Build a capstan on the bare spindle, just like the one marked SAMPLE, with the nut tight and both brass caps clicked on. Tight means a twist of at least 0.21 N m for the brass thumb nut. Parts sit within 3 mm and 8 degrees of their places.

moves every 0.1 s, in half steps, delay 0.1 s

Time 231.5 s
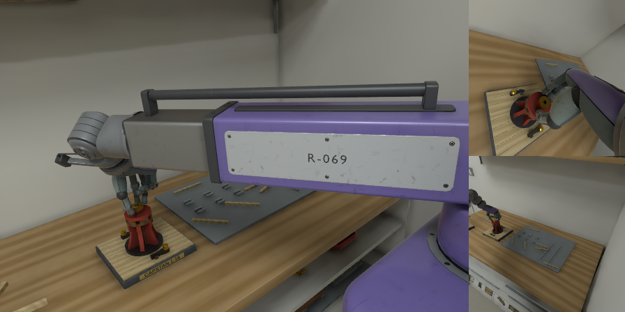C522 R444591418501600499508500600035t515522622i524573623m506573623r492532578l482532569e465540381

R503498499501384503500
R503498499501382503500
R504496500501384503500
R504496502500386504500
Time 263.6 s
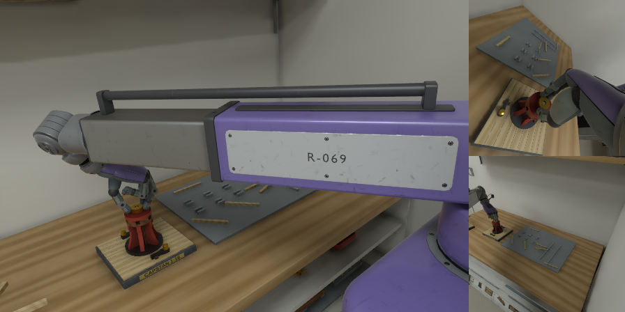C522 R444592418500600501588500547023t515527622i524564623m507566623r493528566l483531557e445541391

Rt500493500i500512500m500508500r499501505l500500502
Rt500495500i500508500m500506500l499500509
Rt499499500i499503499m499503499r499503509l499500506
R503498499500498500500t500502500i499498499m499499499l499501509
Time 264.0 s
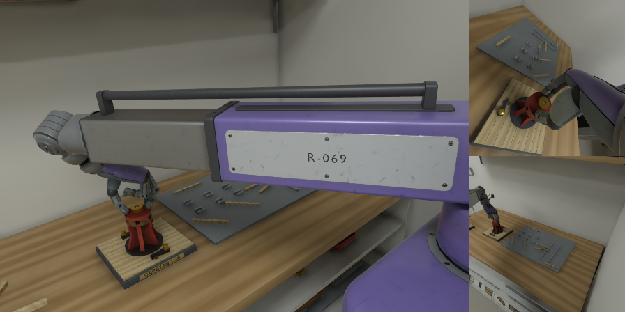C522 R444592418500600500588500547037t515521622i524574623m507573623r492528571l483531562e445541392

R503498499499476502500t500501500i500499500m499500500r500502505
R503498499499446502500r500501503l500501505
R503498499500414500500t500499500i500501500m500501500
R503498499502392501500l500501502
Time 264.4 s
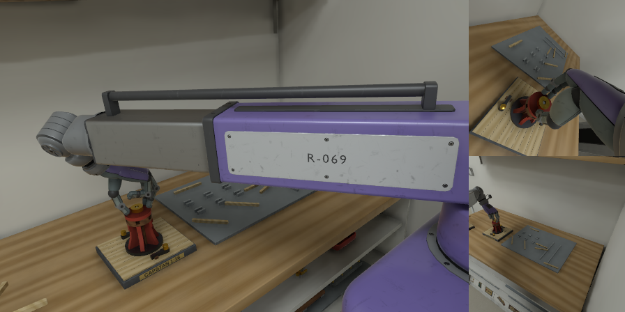C522 R444592418500600500575501567035t515523622i524572623m506573623r492531577l482532569e448541389

R503498499502380501500
R503498499502376501500
R503498499502378501500
R503498499501376503500
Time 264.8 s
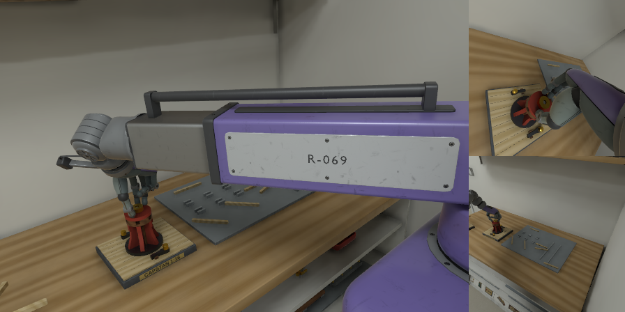C522 R444592418501600500503500600036t515522622i524573623m506573623r492531578l482532570e467541381

R504496500501378503500
R504496500501380503500
R504496502500394504500
R503496503500414504500t500501500m500499500
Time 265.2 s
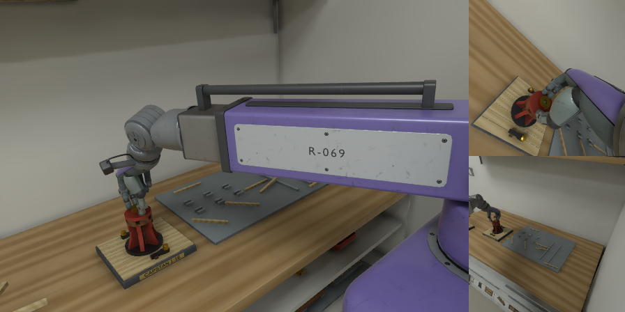C522 R444592417502600500428501570036t515522622i524573623m506573623r492531578l482532570e486541386

R503496503500448504500t500505500i500497500m500495500
R503496503499478502500
R502498501t500505500i500497500m500495500
Rt500504500i500497500m500495500
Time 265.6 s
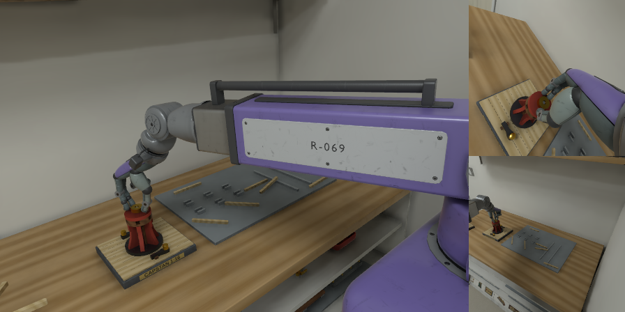C522 R444591418500600501410500544028t515526622i524570623m506569623r492531578l482532570e491541394

Rt500504500i500497500m500495500
Rt500499500i500497500m500495500
Ri500496500m500500499
Rm500501499
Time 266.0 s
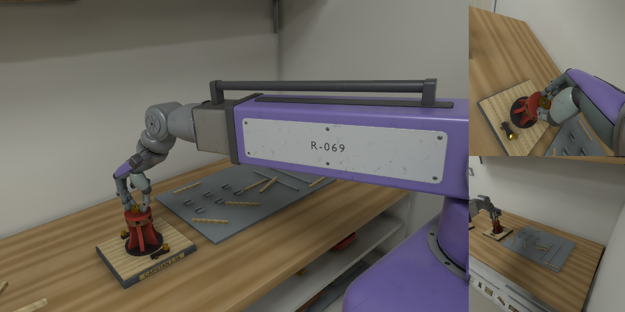C522 R444592418500600500410500545024t515527622i524567623m506565623r492531578l482532570e491540395

Ri500496500
Rt500506499i500498500m500497500
Rt501516495i499493498m500491497r500499496l501499498
R504498500500504500500t501516495l502499496
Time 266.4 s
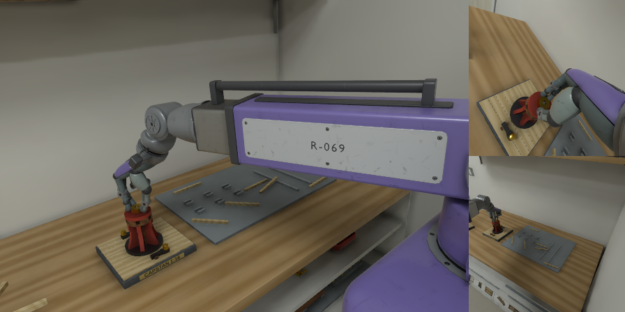C522 R444592418500600500410500545022t515528622i524565623m506565623r492531578l482532570e491541395

R504498500500528500500t502517494i499492498m500491497r500499496
R503498499500556500500t502519493i498490497m499490496r500499496l502500496
R503498499500574500500t503522491i498488496m499488495r500499496l501499496
R502498501500580500500t503525490i498486496m499486494r500499496l501499496
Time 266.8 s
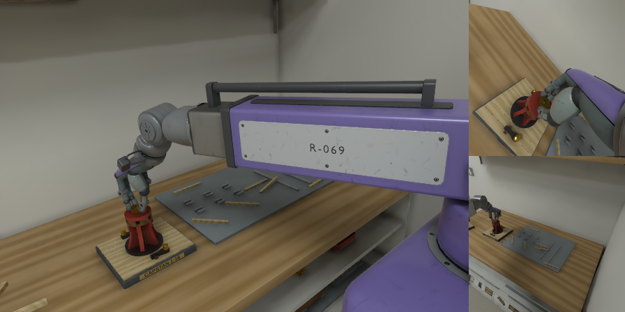C522 R444592418500600500424500565019t515530621i524565623m506564622r492530573l483531565e490541391

R502498501502578501500t504527488i498485496m500485494r500499496l501499496
R502498501502576501500t504528487i497484495m500484493r500499496l501500497
R503498499500574500500t504529487i497485496r500499496l501500497
R502498501500574500500r500499496
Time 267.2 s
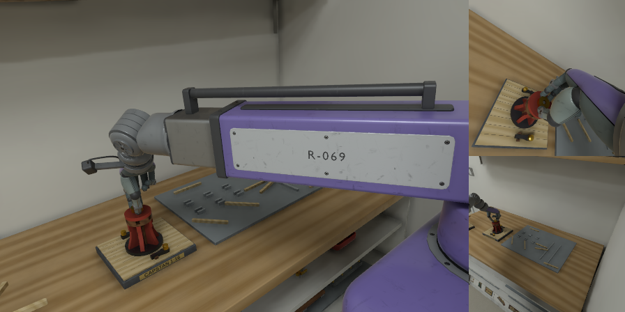C522 R444592418499600500468500595018t515530621i524564622m507564622r492529569l484530560e481541383

R502498501501574498500
R503498499501576498500i497485495r500500497l500501499
R503498499498576499500
R503498499498576499500t506523491i497489497m498488495r500500497l500501499
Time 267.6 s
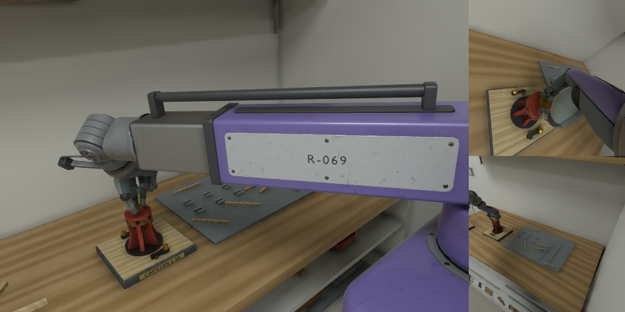C522 R444592418499600501518500598018t513531621i524564623m507564622r492528566l483531557e468541380

R504498502498574499500t507520492i498490497m498489495r500501497
R504498500500574500500t509523491i497489497m499487495
R504498500500574500500t510526489i497487496m500486494
R502498501498572499500t511529486i497486495m500484493
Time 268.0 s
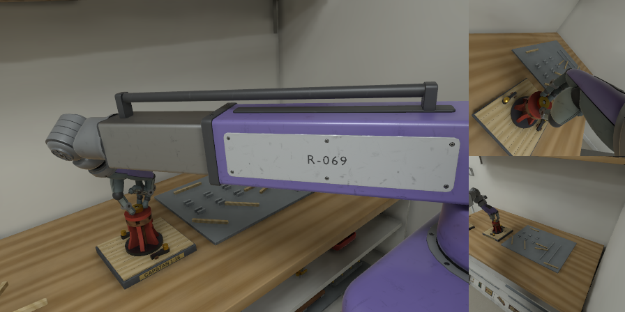C522 R444592418499600501564500577018t510531621i524563622m506564622r492529564l483531556e455541384

R502496501499550497500t512529486
Rt515529486
Ri497487496m497483492
Rt518530486
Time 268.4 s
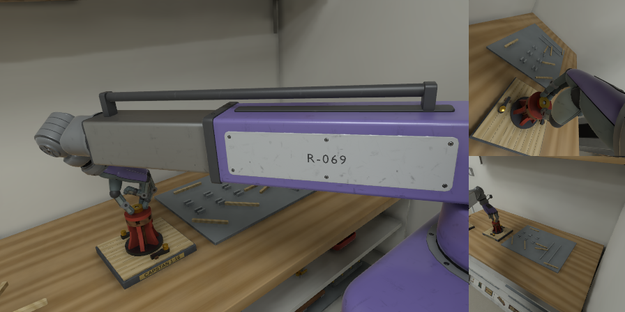C522 R444592418500600501582499557017t507531621i524562622m508564623r492529564l483531556e447541389

hold
R504496502499494502500t511517494i498492498m500491496
R504496502499480502500t500501500i500498500m501501501r500500499
R502496501500476500500t499499500i500499500m501503501r499500500
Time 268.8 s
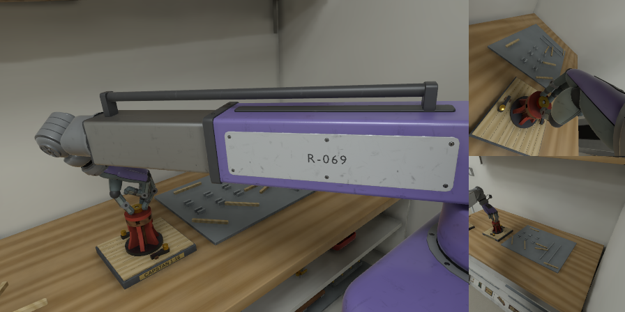C522 R444592418500600500581500558016t509531621i524564622m504562622r492529564l483531556e447541389

R502496501500484500500i500500499m501503501r499500500
R502496501t499500499m501503500r500500499
Rt500499500i500501500m501502500r501500500
Rt500496499i500504500m501505499
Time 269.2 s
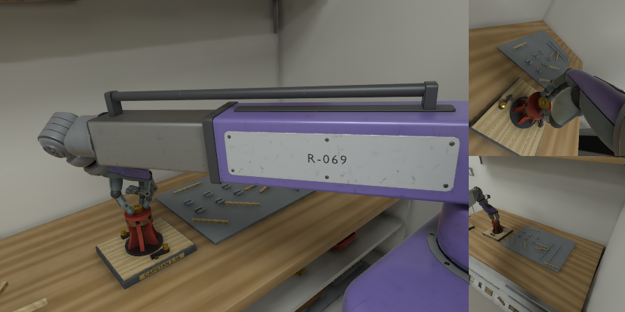C522 R444591418500600500574500567022t507529621i525565622m506566623r492529564l483531556e449540387

Rt504491500i499511501m501508500r500500503l500500506
Rt505492501r499501509l500499507
Rt506496501l499500506
Rl500500506
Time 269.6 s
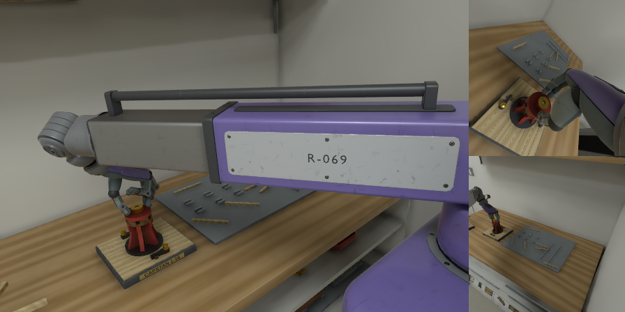C522 R444591418500600500574500567038t511521621i524575623m507573623r492529570l483531562e449540387

R502496501i500499500m499500500r499502506l500502507
R502490501l500502507
R503482499l499501504
R503476499t501500500
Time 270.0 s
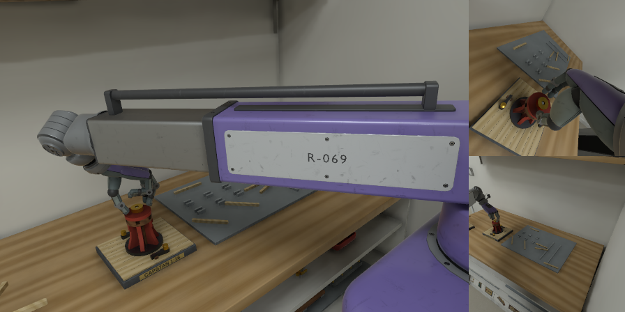C522 R444590418500600500574500567039t514521621i524574623m506574623r491531578l482532569e449540387

R503474499l500500501
hold
R502492501
hold
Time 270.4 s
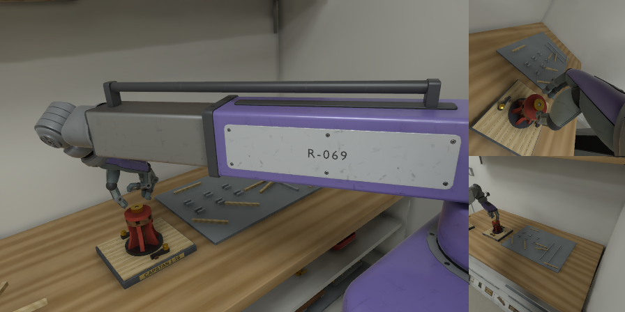C522 R444587418500600500574500567039t515521621i524574623m506574623r491531578l482532570e449536387

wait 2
Rt500500501i500501500
Rt500494502i499508500m500493497
Rt500483502i496518499m499483492
Rt500475501i495524497m499470476
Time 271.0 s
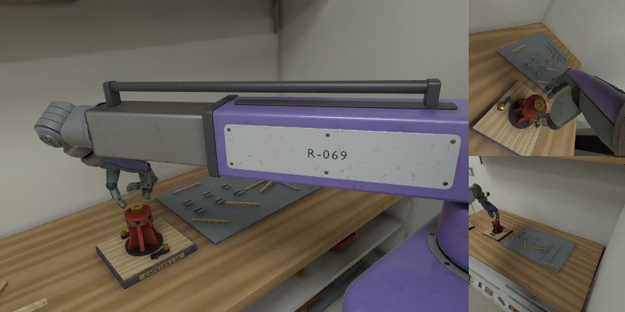C522 R444587418500600500574500567042t515517623i523579623m506569621r491531578l482532570e449536387

Rt500476499i494520496m500472470
Ri495512496m501485479
Ri497505498m501494491
Rm501497494
